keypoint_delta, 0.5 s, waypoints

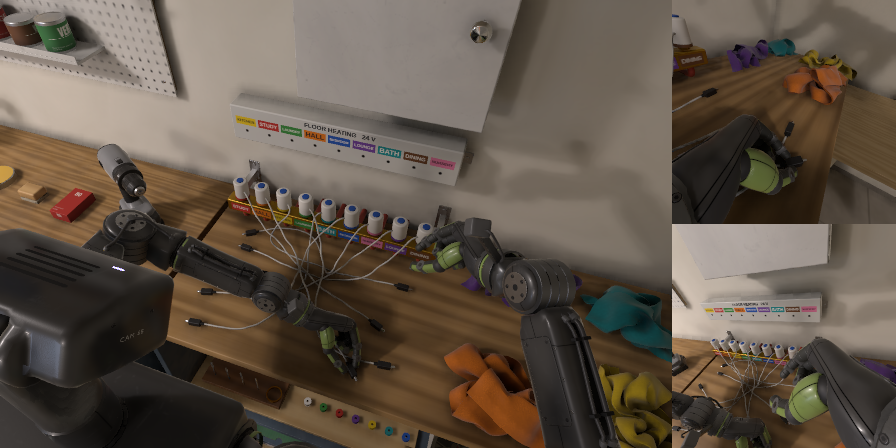R 147 564 475, -68 69 25, 33 -2 94, 15, tips 15 26 124, 15 68 126, 6 43 75, -10 40 66, -22 39 60. L 39 861 430, 31 70 -64, -90 0 -43, 3, tips 16 -33 125, 16 -59 126, 6 -44 74, -10 -40 66, -21 -39 60. Base. Camera 875, 1 72 70, 100 -1 0

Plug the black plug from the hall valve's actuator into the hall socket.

R500500500t500500500i500500499m500500499r500500500l500500500 L497496501504500502495500498t502471488i505527488m500500496r500500496l501500497 B500500500
